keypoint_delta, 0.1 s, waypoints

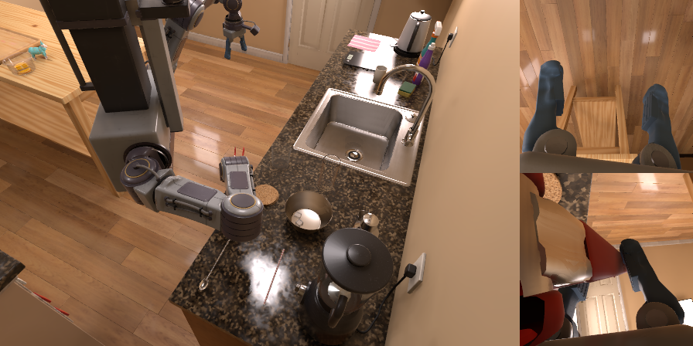R -74 821 715, 2 80 60, -100 0 4, 25. L -83 576 1120, 2 100 0, -67 1 -74, 72. Base. Camera 1881, 1 75 66, 100 -1 0

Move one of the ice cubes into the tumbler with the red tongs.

R499500498498500501507500501 L501500498499501501499501501 B494534540
